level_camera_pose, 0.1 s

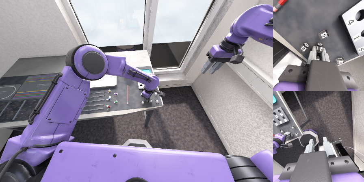R 370 333 350, 0 100 0, 100 0 -7, 32. L 81 604 331, 0 100 0, 64 0 76, 18. Camera 619, 0 83 56, 100 0 0
R592583338500600500600500493032 L520651333500600500564500576018

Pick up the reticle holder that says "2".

R592583337499600500600501494032 L520650333500600500565500576013
